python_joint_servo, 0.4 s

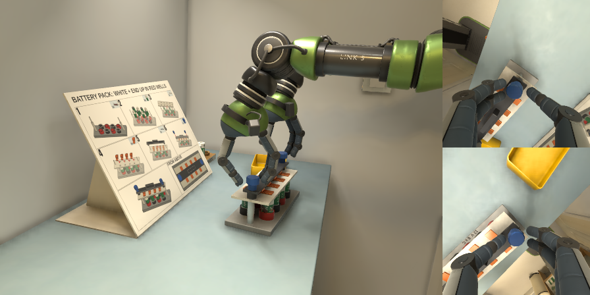R joints -16 30 61 17 -67 144, 647 -47 114, -12 -13 -98, -65 -74 18, 34, tips 0 -26 146, 12 25 147, -12 25 147. L joints -7 30 61 -16 -66 -147, 674 168 114, -16 -7 -98, 91 39 -18, 33, tips 0 26 145, 12 -25 146, -12 -25 146. Torso joints 840. Base. Camera 518 834 348, 30 -92 -25, -94 -32 4
right.servo_j([-0.272, 0.527, 1.069, 0.299, -1.161, 2.509])
right.gripper.move(0.034)
right.move_thumb(0.000, -0.026, 0.146)
right.move_index(0.012, 0.025, 0.147)
right.move_middle(-0.012, 0.025, 0.147)
left.servo_j([-0.117, 0.532, 1.063, -0.279, -1.145, -2.564])
left.gripper.move(0.033)
left.move_thumb(0.000, 0.026, 0.145)
left.move_index(0.012, -0.025, 0.146)
left.move_middle(-0.012, -0.025, 0.146)
torso.move(0.840)
base.move(0.000, 0.000, 0.000)

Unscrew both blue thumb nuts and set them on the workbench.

right.servo_j([-0.270, 0.534, 1.057, 0.308, -1.162, 2.489])
right.gripper.move(0.028)
right.move_thumb(0.000, -0.021, 0.146)
right.move_index(0.012, 0.020, 0.147)
right.move_middle(-0.012, 0.020, 0.147)
left.servo_j([-0.118, 0.533, 1.059, -0.291, -1.150, -2.534])
left.gripper.move(0.029)
left.move_thumb(0.000, 0.022, 0.145)
left.move_index(0.012, -0.021, 0.146)
left.move_middle(-0.012, -0.021, 0.146)
